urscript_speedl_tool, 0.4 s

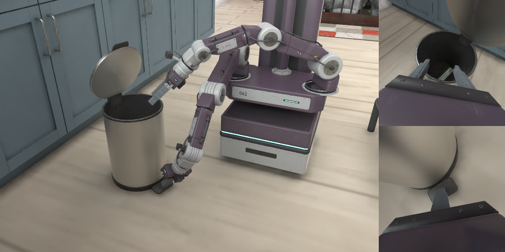R -121 944 1159, -45 83 34, 83 25 50, 0. L -150 584 1252, -71 70 -2, 4 7 100, 72. Camera 974, -1 50 87, 100 2 0

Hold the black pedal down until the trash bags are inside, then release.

speedl(in_tool([0.008, -0.005, -0.015, 0.00, 0.00, 0.00]), a=5) # right
rq_move(255) # right
speedl(in_tool([0.012, -0.072, -0.210, -0.02, -0.08, 0.02]), a=5) # left
rq_move(87) # left
